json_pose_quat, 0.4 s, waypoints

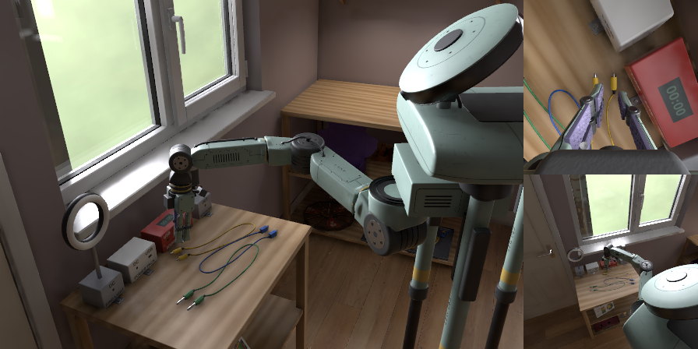R 810 -231 830, 10 9 -99, 62 -79 -1, 24. Base. Camera 456 956 1664, 7 -88 -47, -100 -6 -3
{"arm": {"position": [0.810, -0.231, 0.830], "rotation": [0.025, -0.943, -0.327, -0.063], "gripper": 0.024}, "base": [0.000, 0.000, 0.000]}

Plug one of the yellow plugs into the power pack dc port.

{"arm": {"position": [0.813, -0.234, 0.784], "rotation": [0.025, -0.937, -0.341, -0.064]}}
